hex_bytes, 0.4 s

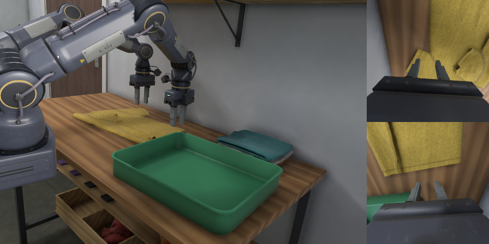R 5 321 1012, 0 100 0, 67 0 74, 36. L -164 322 1286, 0 100 0, -67 0 -74, 40. Base. Camera 392, 3 30 95, 100 -8 0

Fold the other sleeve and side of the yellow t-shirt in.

8AC8D28148038027D6AC47387908127FD7FF7D6A3B805801800
